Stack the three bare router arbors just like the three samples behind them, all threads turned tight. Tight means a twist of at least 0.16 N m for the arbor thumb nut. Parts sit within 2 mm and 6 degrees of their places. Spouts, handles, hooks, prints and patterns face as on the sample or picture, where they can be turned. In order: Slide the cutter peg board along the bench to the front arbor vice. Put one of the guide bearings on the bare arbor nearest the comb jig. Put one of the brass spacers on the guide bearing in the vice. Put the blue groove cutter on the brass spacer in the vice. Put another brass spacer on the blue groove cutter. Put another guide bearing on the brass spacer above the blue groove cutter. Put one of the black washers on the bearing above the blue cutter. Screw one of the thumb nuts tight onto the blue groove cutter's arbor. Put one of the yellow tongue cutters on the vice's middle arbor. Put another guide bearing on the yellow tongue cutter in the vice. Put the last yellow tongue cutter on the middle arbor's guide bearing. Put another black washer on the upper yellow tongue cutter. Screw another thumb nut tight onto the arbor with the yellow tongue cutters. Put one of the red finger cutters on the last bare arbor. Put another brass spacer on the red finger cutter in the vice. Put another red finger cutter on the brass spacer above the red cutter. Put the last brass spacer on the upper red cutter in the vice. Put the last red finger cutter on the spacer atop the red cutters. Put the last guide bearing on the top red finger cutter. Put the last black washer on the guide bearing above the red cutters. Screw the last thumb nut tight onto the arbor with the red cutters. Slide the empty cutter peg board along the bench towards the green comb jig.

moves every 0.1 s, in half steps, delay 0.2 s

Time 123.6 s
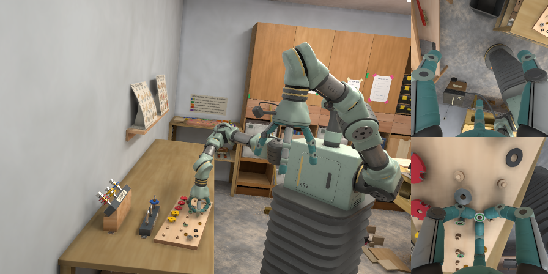C512 R512667608500600500587500450017t500484633i514508633m485509633e538577666 L558545445500600500431500572142t500582647i571459647m429459647e614520473

Rt500506495i491495493m509495493
Rt500509494i488493491m512493491
hold
Rm511494493
hold
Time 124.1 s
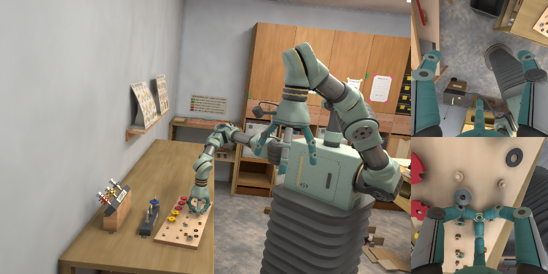C512 R512667608500600500587500450015t500484631i513508631m487508631e538577666 L558545445500600500431500572142t500582647i571459647m429459647e614520473

R504488498
R503474500
R501446499500506500500
R497418500500510500500
R479396497500520500500
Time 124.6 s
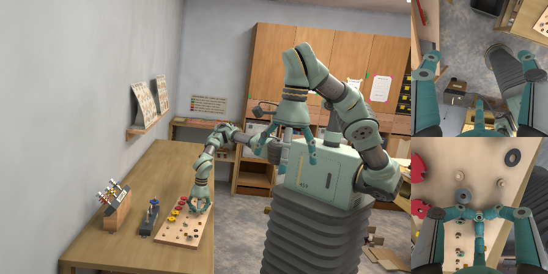C512 R512663608500600500586500449015t500484631i514508631m487508631e539577667 L558545445500600500431500572142t500582647i571459647m429459647e614520473

R457388494500526500500
R427398492500532500500
R400416489500536500500
R380440487500536500500
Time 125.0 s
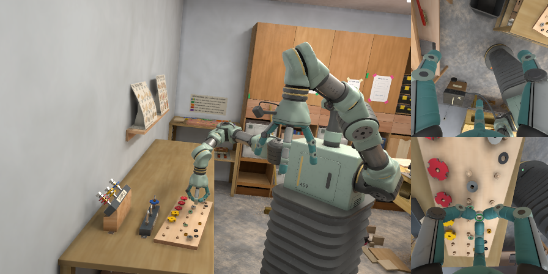C512 R507649607500600500580500440015t500484631i514508631m487508631e540575668 L559545445500600500431500572142t500582647i571459647m429459647e614520473

R369462485500536500500
R363478486500536500500
R362488484500536500500
R363496486501536501500
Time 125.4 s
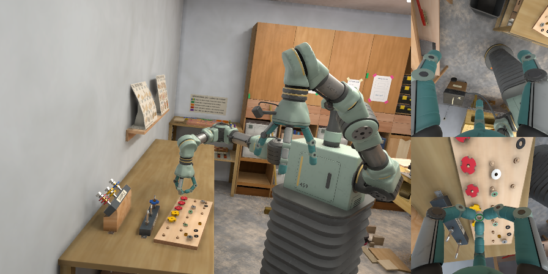C512 R484641605501600500565500424015t500484631i513508631m487508631e532577660 L558545445500600500431500572142t500582647i571459647m429459647e614520473

R370500487500534503500e430516414
R395508489500528503500e442512424
R423514493500520503500e458506439
R456512496500512503500
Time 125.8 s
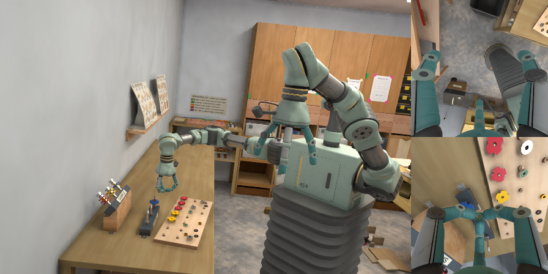C512 R466642604501600500552499414015t500484631i513508631m487508631e521579648 L558545445500600500431500572142t500582647i571459647m429459647e615519473

hold
R494500500
hold
Ri490493492m510493492
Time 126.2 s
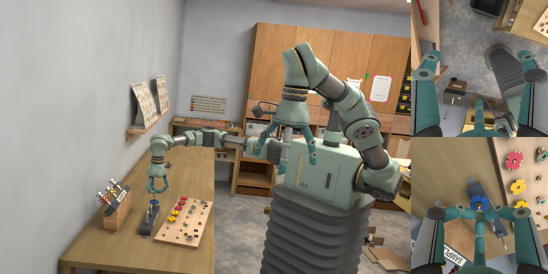C512 R460644603500600500547500412015t500484631i513508631m487508631e518579644 L558545445500600500431500572142t500582647i571459647m429459647e615519472

hold
hold
R504500498
R504504498
R504508498i491492493
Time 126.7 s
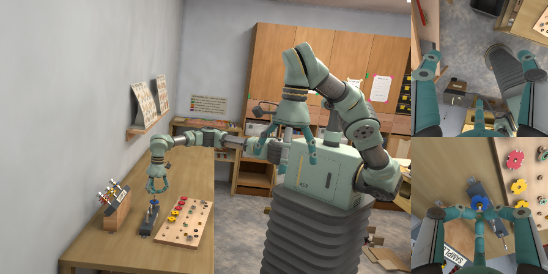C512 R460644603500600500547500412015t500484631i513508631m487508631e518579644 L558545445500600500431500572142t500582647i571459647m429459647e615519472

R504510498
R504512498
R504512498
R503512500
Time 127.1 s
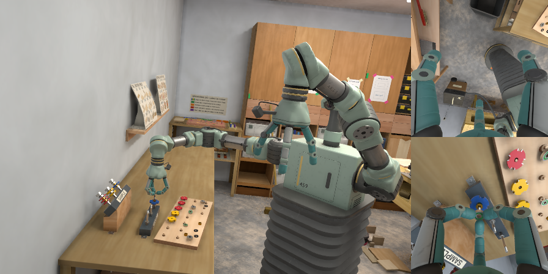C512 R460646603500600500547500412015t500484631i513508631m487508631e518580644 L558545445500600500431500572142t500582647i571459647m429459647e615519472

R503512500
R503512500
R504512501
R504512501
